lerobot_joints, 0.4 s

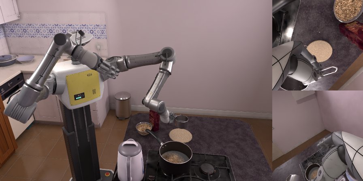R joints 88 49 -19 109 -97 91 -80, 484 -2 687, -3 78 -62, 100 -2 -7, 104, tips 9 -10 133, 25 112 135, 7 113 135, -11 113 131. L joints 93 69 -123 127 71 -88 5, 462 461 221, -21 95 -22, -16 19 97, 0, tips 18 -46 133, 25 -52 135, 7 -53 134, -11 -57 132. Torso joints 915. Camera 1378 -501 1084, -72 52 -46, 60 80 -2
{"right_j1.pos": 87.5, "right_j2.pos": 49.0, "right_j3.pos": -19.5, "right_j4.pos": 109.3, "right_j5.pos": -96.6, "right_j6.pos": 90.7, "right_j7.pos": -80.2, "right_grip.pos": 100, "right_thumb_x.pos": 8.8, "right_thumb_y.pos": -9.9, "right_thumb_z.pos": 133.1, "right_index_x.pos": 24.9, "right_index_y.pos": 112.2, "right_index_z.pos": 134.9, "right_middle_x.pos": 6.5, "right_middle_y.pos": 112.7, "right_middle_z.pos": 135.3, "right_ring_x.pos": -11.4, "right_ring_y.pos": 113.1, "right_ring_z.pos": 131.4, "left_j1.pos": 92.9, "left_j2.pos": 68.9, "left_j3.pos": -123.4, "left_j4.pos": 127.4, "left_j5.pos": 71.0, "left_j6.pos": -88.0, "left_j7.pos": 5.5, "left_grip.pos": 0, "left_thumb_x.pos": 17.8, "left_thumb_y.pos": -45.7, "left_thumb_z.pos": 133.2, "left_index_x.pos": 24.6, "left_index_y.pos": -51.9, "left_index_z.pos": 135.0, "left_middle_x.pos": 6.6, "left_middle_y.pos": -53.5, "left_middle_z.pos": 134.3, "left_ring_x.pos": -11.1, "left_ring_y.pos": -57.4, "left_ring_z.pos": 131.9, "t1.pos": 915.2}

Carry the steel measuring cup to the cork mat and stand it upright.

{"right_j1.pos": 87.7, "right_j2.pos": 49.0, "right_j3.pos": -19.5, "right_j4.pos": 108.9, "right_j5.pos": -96.5, "right_j6.pos": 90.7, "right_j7.pos": -80.5, "right_grip.pos": 100, "right_thumb_x.pos": 8.8, "right_thumb_y.pos": -9.9, "right_thumb_z.pos": 133.1, "right_index_x.pos": 24.9, "right_index_y.pos": 112.2, "right_index_z.pos": 134.9, "right_middle_x.pos": 6.5, "right_middle_y.pos": 112.7, "right_middle_z.pos": 135.4, "right_ring_x.pos": -11.4, "right_ring_y.pos": 113.0, "right_ring_z.pos": 131.4, "left_j1.pos": 84.0, "left_j2.pos": 74.1, "left_j3.pos": -123.2, "left_j4.pos": 121.6, "left_j5.pos": 69.3, "left_j6.pos": -84.6, "left_j7.pos": 7.8, "left_grip.pos": 0, "left_thumb_x.pos": 12.8, "left_thumb_y.pos": -71.7, "left_thumb_z.pos": 121.1, "left_index_x.pos": 19.1, "left_index_y.pos": -32.6, "left_index_z.pos": 125.2, "left_middle_x.pos": 5.7, "left_middle_y.pos": -45.1, "left_middle_z.pos": 129.7, "left_ring_x.pos": -11.1, "left_ring_y.pos": -53.4, "left_ring_z.pos": 129.9, "t1.pos": 913.0}
